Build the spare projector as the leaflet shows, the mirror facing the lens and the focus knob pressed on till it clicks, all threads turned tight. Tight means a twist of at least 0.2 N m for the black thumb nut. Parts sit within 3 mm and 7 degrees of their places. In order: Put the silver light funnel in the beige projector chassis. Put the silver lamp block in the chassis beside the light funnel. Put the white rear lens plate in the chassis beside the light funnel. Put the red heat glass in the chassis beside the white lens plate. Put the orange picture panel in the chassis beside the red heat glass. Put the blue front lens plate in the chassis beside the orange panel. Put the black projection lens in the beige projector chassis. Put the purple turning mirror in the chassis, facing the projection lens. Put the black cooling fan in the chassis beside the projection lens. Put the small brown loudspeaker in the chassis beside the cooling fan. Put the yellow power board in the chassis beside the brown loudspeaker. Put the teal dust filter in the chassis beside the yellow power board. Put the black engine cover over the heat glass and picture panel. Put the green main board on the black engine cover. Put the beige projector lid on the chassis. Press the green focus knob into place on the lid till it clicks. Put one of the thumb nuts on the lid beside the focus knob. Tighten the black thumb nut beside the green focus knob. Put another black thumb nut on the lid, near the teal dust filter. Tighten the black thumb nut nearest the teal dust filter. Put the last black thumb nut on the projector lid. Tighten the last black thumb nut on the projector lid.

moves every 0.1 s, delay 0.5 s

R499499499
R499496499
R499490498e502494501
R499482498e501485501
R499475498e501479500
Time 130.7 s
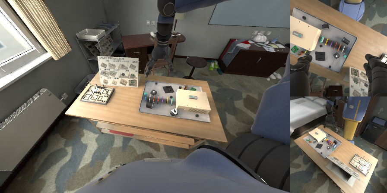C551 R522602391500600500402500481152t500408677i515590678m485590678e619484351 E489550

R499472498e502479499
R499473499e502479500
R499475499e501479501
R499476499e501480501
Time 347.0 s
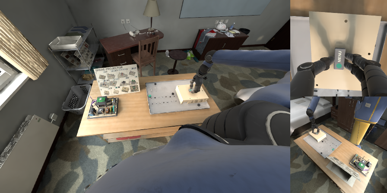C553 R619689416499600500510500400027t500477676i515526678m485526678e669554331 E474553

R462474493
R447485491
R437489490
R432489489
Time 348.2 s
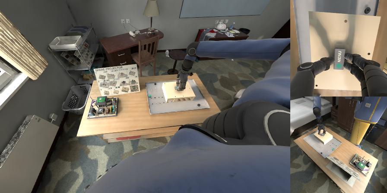C553 R574671408500600501510501400026t500477676i515526678m485526678e659550346 E474553

R432489487e449492537
R432489487e446494535
R431488488e443494533
R432489488e441495530
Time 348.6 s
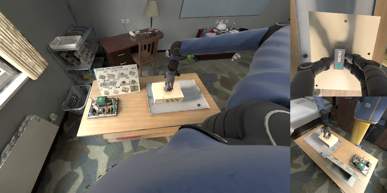C553 R543667403500600501510501400026t500477676i515526678m485526678e637544368 E474553

R432490488e440496527
R432489487e440497524
R432489487e438496521
R432489487e436497517
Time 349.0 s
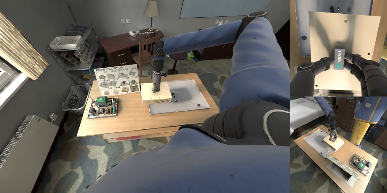C553 R515664398500600500510500400026t500477676i515526678m485526678e614541384 E474553

R432489487e437498514
R432488488e438499511
R432488488e437498508
R432491487e434497504
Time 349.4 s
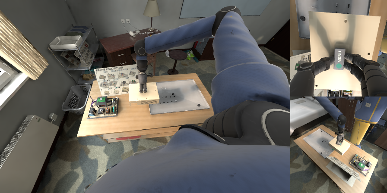C553 R490662394500600500510500400026t500477676i515526678m485526678e594540393 E474553

R432490487e436497501
R433489487e435494497
R434489487e433482492
R434489488e435482489
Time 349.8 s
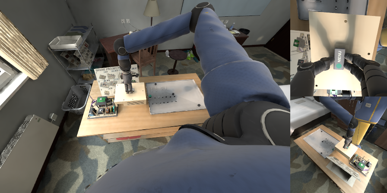C553 R459657390500600500510500400026t500477676i515526678m485526678e560537400 E474553

R434489488e437492487
R437491487e439492484
R442493489e443485481
R453499491e453491483
